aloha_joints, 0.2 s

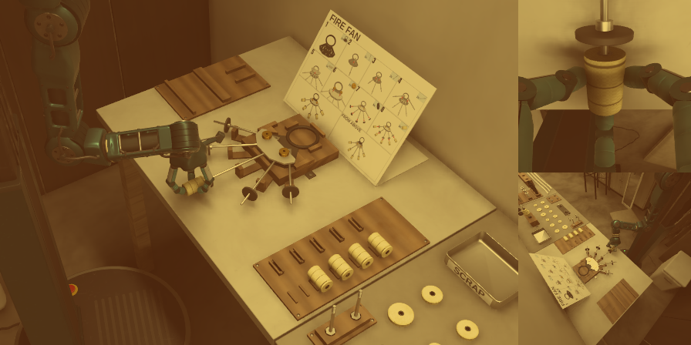R joints 17 -13 116 41 -103 94, 308 4 46, 1 0 -100, -21 -98 0, 35, tips 0 -26 152, 23 13 152, -23 13 152. Torso joints 739. Base. Camera 130 -1201 1324, 20 67 -71, 96 -27 1
[0.302, -0.227, 2.019, 0.721, -1.791, 1.636, 0.24, 0.000, -0.026, 0.152, 0.023, 0.013, 0.152, -0.023, 0.013, 0.152, 0.739, 0.000, 0.000, 0.000]

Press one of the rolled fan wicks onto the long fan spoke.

[0.285, -0.212, 2.010, 0.722, -1.783, 1.652, 0.14, 0.000, -0.016, 0.149, 0.013, 0.004, 0.147, -0.013, 0.008, 0.148, 0.739, 0.000, 0.000, -0.001]
